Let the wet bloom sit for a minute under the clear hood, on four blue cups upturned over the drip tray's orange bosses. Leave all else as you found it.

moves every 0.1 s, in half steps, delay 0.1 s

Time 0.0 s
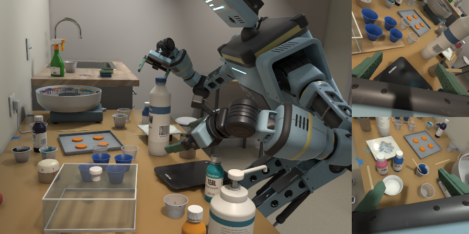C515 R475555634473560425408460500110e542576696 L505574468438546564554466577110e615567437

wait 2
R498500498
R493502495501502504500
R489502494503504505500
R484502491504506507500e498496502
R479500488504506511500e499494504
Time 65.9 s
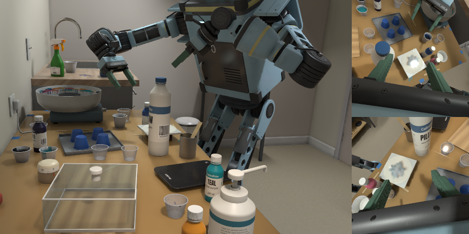C515 R456557571558572463445501416084e434522668 L503530542436571530527485595070e604527507

hold
hold
R504518501500494500500 L503520505498502498500
R507538505500488500500 L507542513495502497500
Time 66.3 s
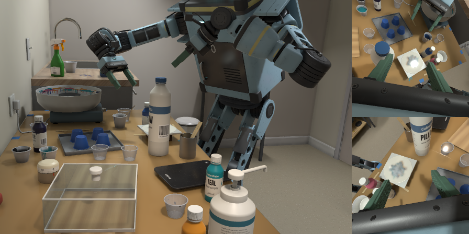C515 R456558571559572463446501416084e434522668 L503531542436571529527485595070e604527508

R512560508500480498500 L509566523495502495500
R514578511498472498500 L512584528493504495500
R517590513498470500500 L514596532491506494500
R517594513500468500500 L514600532491506494500
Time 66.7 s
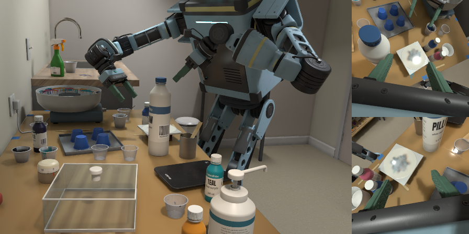C515 R458572573565571473461501408084e436527665 L505547547440575527529489595070e606532510

R517590513500470498500 L514598532491504494500
R514580511498472498500 L514598532491504494500
R512562510498478500500 L515600534491504494500
R507540505500486500500 L513598532491504494500
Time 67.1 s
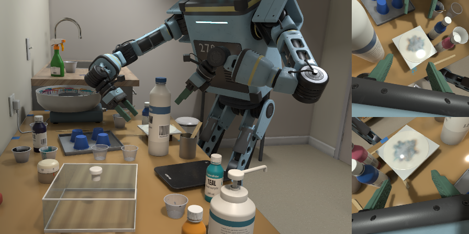C515 R462591576570570488482500402084e442535656 L508569554445580524533494594070e609540516

R503522504 L514596532491506494500
L512588528491506494500e501528524
L510568520493502495500e499520516
L507546515495502497500e501516514
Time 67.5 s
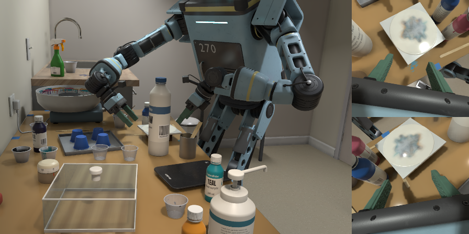C515 R462595576570570491487500401084e444536653 L511590560450584520536499593070e610548522

L504522507e500508508
L500506502
hold
L500500500
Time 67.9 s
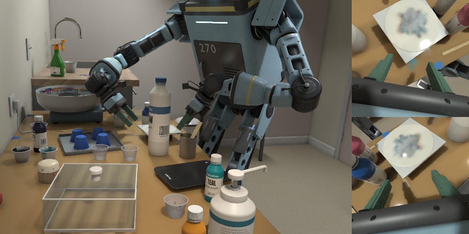C515 R462595576570571490486500401084e444536653 L511594562451585520537500593070e610550524

R502502500 L500502498
R512512498 L495518495
R522522496 L491534494500498500500
R528528497500498500500 L485538497
R528528497 L482536500
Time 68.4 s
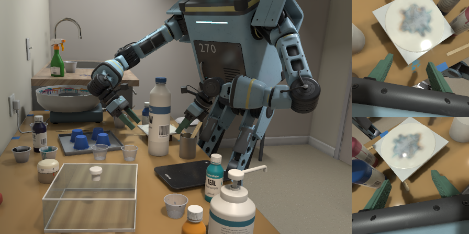C515 R465598576570571491487500401084e445538653 L510599561451585519536500593070e610551525

R528528497 L481536506
R530528496 L481536508
R528524497 L480530510
R526518495 L479522508
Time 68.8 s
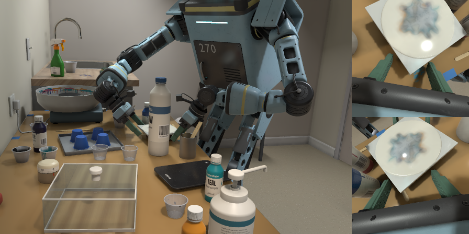C515 R472604575570570491487500401084e448541652 L505607562450585519536500593070e606555528

R521508494 L483512505
R517500495 L485502505
R509492496 L491490504
R502482500 L496480503
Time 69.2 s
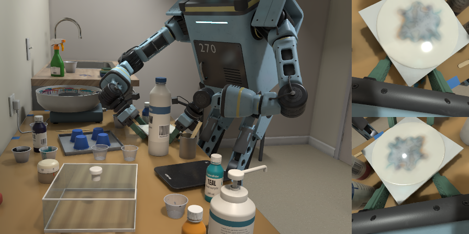C515 R476606574570571491487500401084e449543651 L502609563451585519536500593070e602557530

R502468498 L496468501
R502458498 L498458500
R502442498 L498442498
R502428500 L498428498
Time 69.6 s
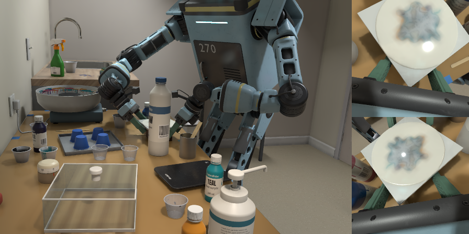C515 R476599574570571491488500401084e447541652 L502602564451585519537500593070e602556529

R502418498 L500420498e485476474
R502414498 L500414498
R502414500e475462509 L500414500
R500414500500500500500 L498414500
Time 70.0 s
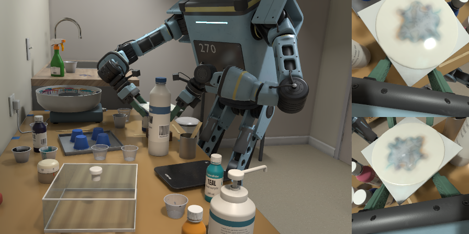C515 R476581574570571491487500401084e442535655 L502584563450585519536500593070e599551524

R500414500 L498412500
R500416500 L500414500
R500416498 L500414498
R500416498 L500414498500500498500
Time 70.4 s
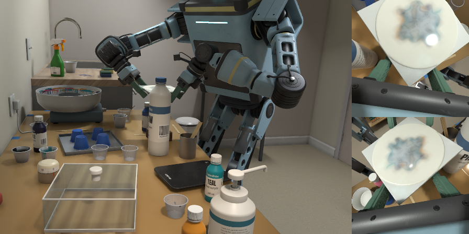C515 R476563574570571491487500401084e438527656 L502566564450585519536500593070e594546520

R500416500500502498500 L498414498500502498500
R500420500500506498500 L495418495500506500500
R496432501500516500500 L487430486500516502500
R494448499500528500500 L479448476500528502500
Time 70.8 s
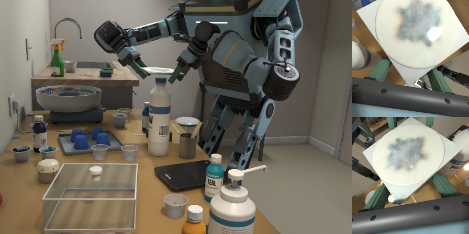C515 R476545574570571489483500401084e435520656 L501548563451585521540500592070e585539515

R494472499500534500500 L474470471500534500500
R494488499500534500500 L472484471500534500500
R496496499500528498500 L473492477500528502500
R498500498500522498500 L478496484500522502500
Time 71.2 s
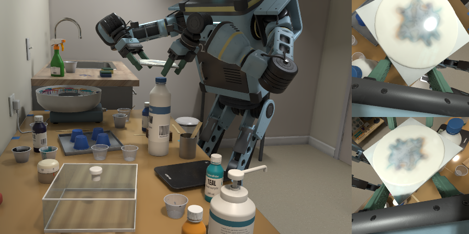C515 R474539574564571472459500409084e433517664 L496542557459585533561499579070e581533512

Re497494515 L488498490500512502500
R504502499498502500500
L498498500
R504502499
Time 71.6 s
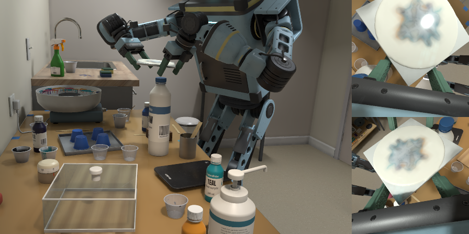C515 R473539574562571466452500412084e432516668 L494542555461585536568500574070e580532512

hold
B501501499
B502502498
B503502496
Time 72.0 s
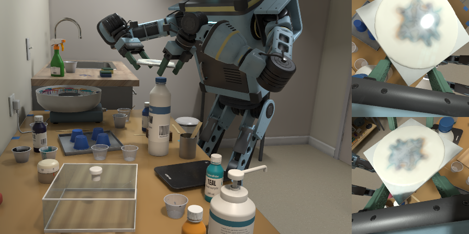C515 R473539574562571466452500412084e432516668 L494542555461585536568500574070e580532512

B504503494
B505504493
B506505492
B507506491
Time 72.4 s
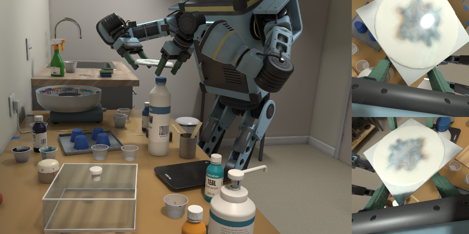C515 R471539573561571465451500413084e432516668 L492542554462585537569500572070e577532510

B507506489
B507506489
B508507489
B508507490
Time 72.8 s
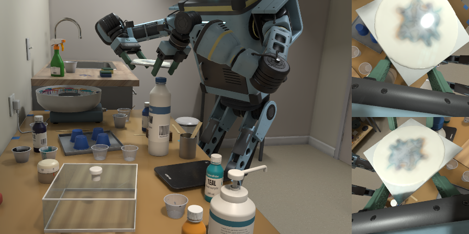C515 R469539572560571463448500415084e433516668 L489542552463585538571500570070e573532505

B508506490
B507505490
B506505491
B505505492
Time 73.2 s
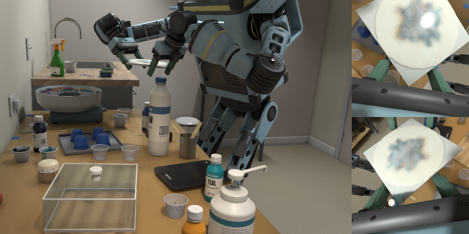C515 R466539571559571461445500416084e433516668 L485542550464585539574500568070e568532501

B505504493
B504503495
B502502497
hold
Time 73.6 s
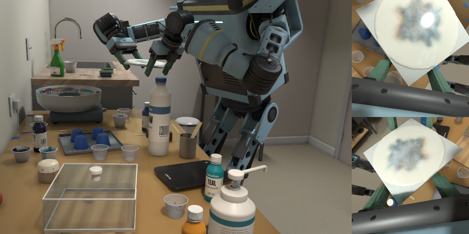C515 R465539570558571460444500417084e433516668 L484542549465585540575500566070e565532498

B501501499
B501501498
B502502497
B504503495
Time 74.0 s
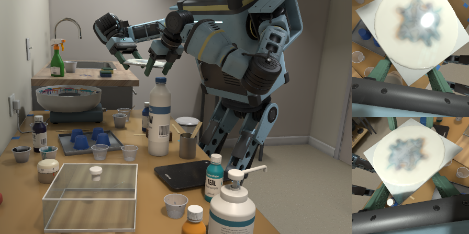C515 R464539570558571460443500418084e433516668 L483542549465585540575500566070e564532498

B505504493
B506505492
B507505491
B507506490
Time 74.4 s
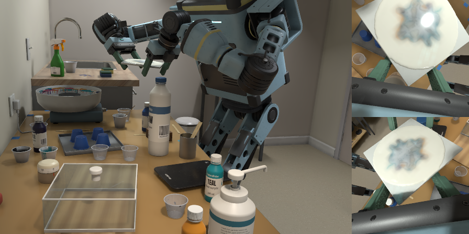C515 R463539569557571458441500419084e434516668 L481542548466585541576500564070e561532495

B507506490
B508506490
B508507489
B507507489
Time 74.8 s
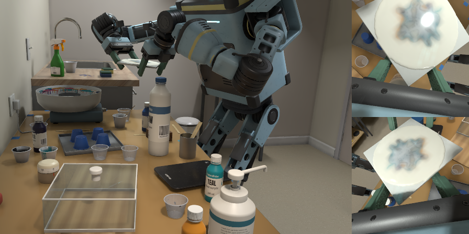C515 R460539568556571457439500421084e434516668 L477542546467585542578500562070e556532491

B507506490
B507505491
B506505492
B505504493
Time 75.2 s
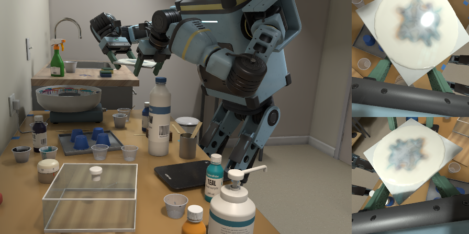C515 R457539568554571455437500423084e434516668 L474542545468585543580500560070e551532487

B504503494
B503502496
B501502498
hold
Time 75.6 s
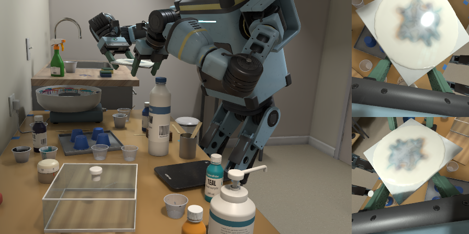C515 R456539567554571454435500424084e435516668 L472542544469585543581500558070e548532485

B501501499
B502501497
B503502495
B505504494
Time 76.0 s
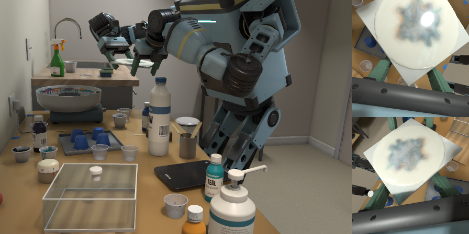C515 R455539567553571454435500424084e435516668 L472542544469585543582500558070e547532485

B506505493
B506505491
B507506490
B507506490
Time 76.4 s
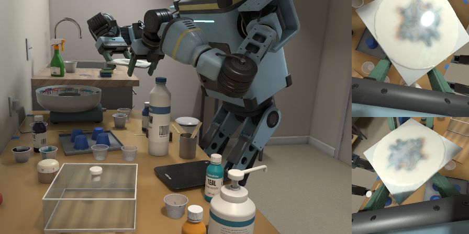C515 R453539567552571452433500426084e435516668 L469542543470585544583500556070e543532482

B508506490
B508506489
B508506489
B507506490
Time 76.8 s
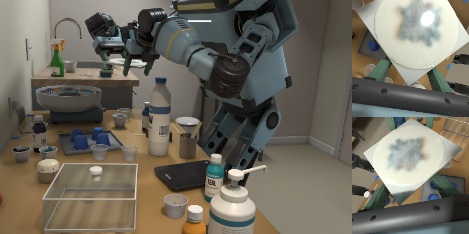C515 R450539566551571451431500428084e435516668 L465542542472585545585500553070e537532479

B506506491
B506505491
B506505492
B505504494
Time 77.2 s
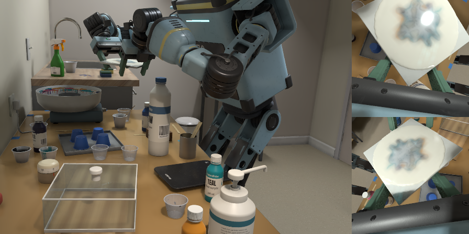C515 R448539566549571449429500430084e436516668 L462542541473585546586500551070e532532476

B503503496
B502501497
hold
B500501499
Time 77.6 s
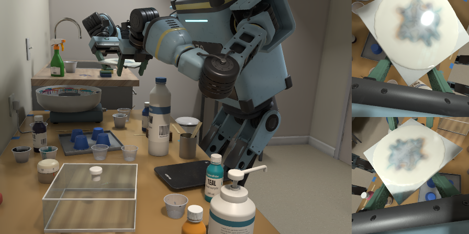C515 R447539565549571449428500431084e436516668 L461542541474585546587500550070e529532474

B501502498
B503502496
B504503494
B505504493
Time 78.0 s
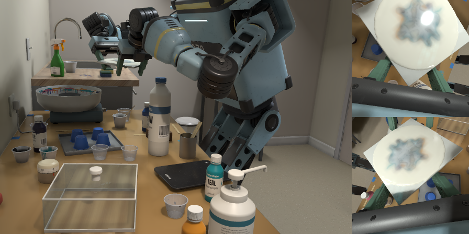C515 R446539565548571448427500431084e436516668 L460542541474585547587500549070e528532474

B506505492
B507506491
B507506490
B508506489
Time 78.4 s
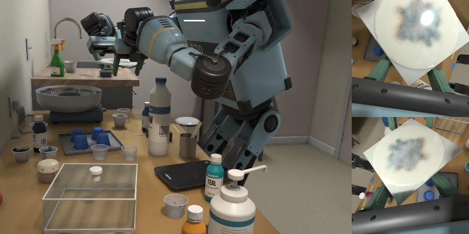C515 R444539565547571447425500433084e437516668 L457542540475585547589500547070e524532471

B508507489
B508507489
B507506490
B507506491
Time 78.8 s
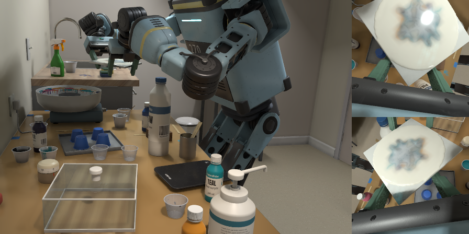C515 R441539564545571446423500436084e437516667 L453542539477585548590500544070e518532468

B506505491
B506504492
B505504493
B504503495
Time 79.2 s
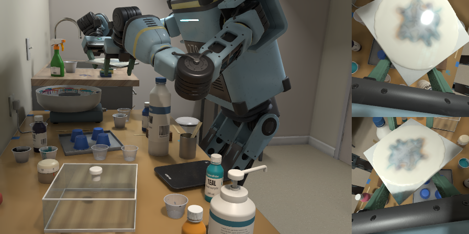C515 R438539564544571444422500438084e437516667 L450542539478585549591500541070e512532466

B502502496
hold
B501501499
B501501499
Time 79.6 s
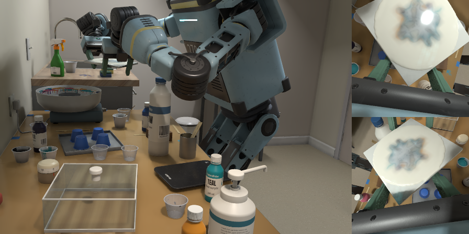C515 R437539565543571444421500439084e438516667 L449542539479585549592500540070e510532465

B502502497
B504503495
B505504493
B506505492
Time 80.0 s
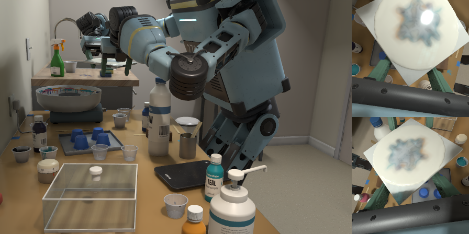C515 R436539565542571443420500440084e438516667 L448542539479585549592500539070e509532465

B506506491
B507506491
B507506490
B508506489
